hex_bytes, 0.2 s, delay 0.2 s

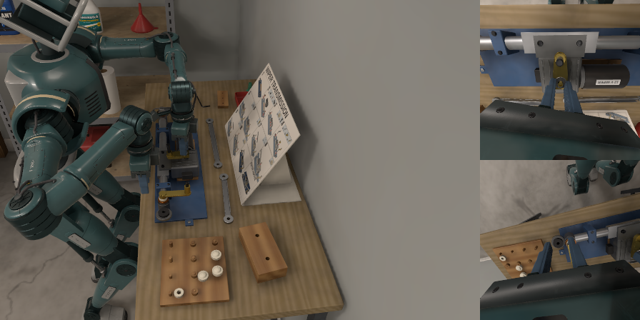R -225 775 801, 0 100 0, -13 0 99, 32. L -144 824 1016, 0 100 0, 8 0 100, 17. Base. Camera 928, 3 65 76, 100 -4 0

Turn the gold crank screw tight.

800800800800800800B5C8008008007FE80128DD8F800800800
